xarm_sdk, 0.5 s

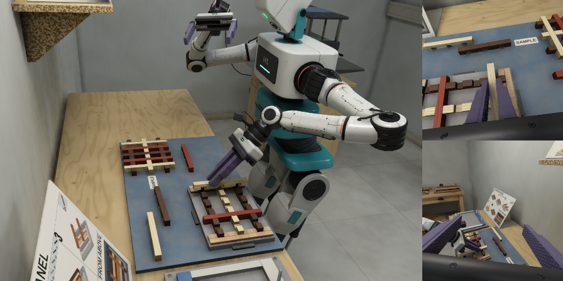R 395 86 435, 38 89 -23, 90 -42 -12, 128. L 423 366 81, 66 3 -75, 4 -100 0, 15. Base. Camera 686 1284 706, -23 -86 -46, -97 23 6
right.set_servo_cartesian([395.0, 86.3, 435.0, -151.8, -74.7, 37.9])
right.set_gripper_position(850)
left.set_servo_cartesian([422.7, 366.4, 80.9, -179.8, -41.0, 2.2])
left.set_gripper_position(100)
base.move(0.0, 0.0, 0.0)

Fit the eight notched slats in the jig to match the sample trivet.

right.set_servo_cartesian([394.9, 86.3, 435.1, -151.8, -74.7, 37.9])
left.set_servo_cartesian([422.9, 365.7, 69.0, -179.8, -41.0, 2.2])
left.set_gripper_position(1)
base.move(-0.1, 0.1, 0.0)
